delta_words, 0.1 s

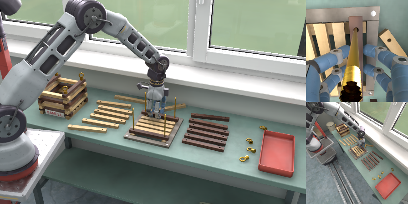R 14 830 1276, -1 100 1, 36 -1 93, 17, tips 18 -16 145, 18 17 146, -18 17 146, -18 -16 146. Base. Camera 1584, 0 52 86, 100 0 0

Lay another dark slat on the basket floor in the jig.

R down 1 open 6t500497500i500502500m500501500r500496500 B500500500
